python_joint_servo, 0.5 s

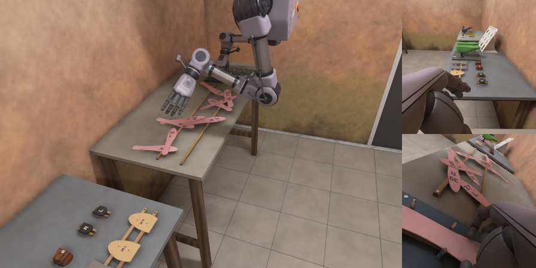R joints 0 31 89 69 -88 -83, 361 -359 824, -7 2 -100, 13 99 1, 19, tips 15 22 108, 23 69 110, 5 44 69, -12 41 61, -27 39 55. L joints -18 -3 133 -51 -88 105, 328 399 1053, 58 21 -79, 27 -96 -5, 96, tips 15 12 123, 26 -105 124, 5 -106 125, -16 -106 122, -40 -102 103. Torso joints 639. Base. Camera -247 1274 1628, 37 -72 -58, -92 -39 -9
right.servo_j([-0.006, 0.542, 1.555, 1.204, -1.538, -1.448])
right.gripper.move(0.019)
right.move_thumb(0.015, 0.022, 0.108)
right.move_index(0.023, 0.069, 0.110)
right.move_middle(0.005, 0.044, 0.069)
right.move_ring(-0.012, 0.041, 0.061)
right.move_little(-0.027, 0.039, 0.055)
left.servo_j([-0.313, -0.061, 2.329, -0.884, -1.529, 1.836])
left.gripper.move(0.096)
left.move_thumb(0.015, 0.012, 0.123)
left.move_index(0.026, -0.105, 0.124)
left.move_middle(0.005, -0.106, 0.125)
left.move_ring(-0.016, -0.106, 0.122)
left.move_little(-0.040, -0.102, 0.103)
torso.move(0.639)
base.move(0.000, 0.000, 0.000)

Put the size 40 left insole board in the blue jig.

right.servo_j([-0.020, 0.545, 1.562, 1.205, -1.530, -1.449])
right.gripper.move(0.020)
right.move_thumb(0.014, 0.022, 0.108)
right.move_index(0.023, 0.070, 0.110)
right.move_ring(-0.011, 0.041, 0.061)
right.move_little(-0.027, 0.038, 0.056)
left.servo_j([-0.314, -0.061, 2.330, -0.884, -1.529, 1.836])
